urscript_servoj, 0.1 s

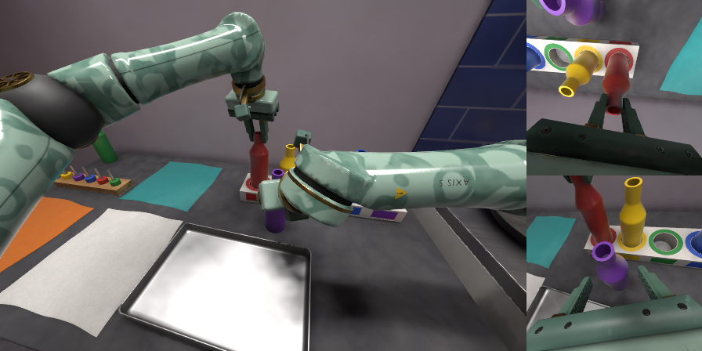R joints 118 17 -90 119 -153 98 55, 524 39 974, 65 26 -71, 38 -93 0, 80. L joints 127 22 -90 71 127 -108 75, 665 119 1053, 34 -5 -94, 17 99 0, 25. Torso joints 187. Base. Camera 225 17 1236, 81 16 -57, 20 -98 0
servoj([2.0556, 0.2927, -1.5659, 2.0752, -2.6651, 1.7044, 0.9519]) # right
rq_move(68) # right
servoj([2.2207, 0.3776, -1.5702, 1.2403, 2.2237, -1.8768, 1.3026]) # left
rq_move(196) # left
set_torso([0.187])
set_base([0.000, 0.000, 0.0000])

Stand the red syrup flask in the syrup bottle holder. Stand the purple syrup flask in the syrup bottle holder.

servoj([2.0340, 0.2812, -1.5978, 2.0360, -2.6772, 1.6532, 0.9629]) # right
rq_move(78) # right
servoj([2.1981, 0.3899, -1.5743, 1.2735, 2.1955, -1.8509, 1.3098]) # left
rq_move(255) # left
set_torso([0.188])
set_base([0.000, 0.000, -0.0001])
